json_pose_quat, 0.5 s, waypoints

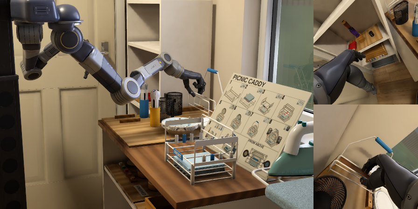R 728 -165 120, 33 -8 -94, 92 -20 34, 17, tips 15 31 124, 24 62 125, 7 63 125, -10 40 66, -21 39 59. L 405 222 176, 0 0 -100, -100 0 0, 96, tips 15 12 123, 21 -106 124, 4 -106 125, -13 -107 122, -28 -104 102. Base. Camera -526 -1711 530, 54 81 -23, 83 -55 0
{"right": {"position": [0.728, -0.165, 0.120], "rotation": [0.138, 0.768, 0.617, 0.104], "gripper": 0.017, "thumb": [0.015, 0.031, 0.124], "index": [0.024, 0.062, 0.125], "middle": [0.007, 0.063, 0.125], "ring": [-0.010, 0.040, 0.066], "little": [-0.021, 0.039, 0.059]}, "left": {"position": [0.405, 0.222, 0.176], "rotation": [0.001, 0.707, -0.707, 0.000], "gripper": 0.096, "thumb": [0.015, 0.012, 0.123], "index": [0.021, -0.106, 0.124], "middle": [0.004, -0.106, 0.125], "ring": [-0.013, -0.107, 0.122], "little": [-0.028, -0.104, 0.102]}, "base": [0.000, 0.000, 0.000]}

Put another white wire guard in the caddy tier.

{"right": {"position": [0.736, -0.169, 0.103], "rotation": [0.136, 0.768, 0.616, 0.110], "thumb": [0.015, 0.030, 0.124]}, "left": {"position": [0.405, 0.221, 0.176], "rotation": [0.000, 0.707, -0.707, 0.000]}}
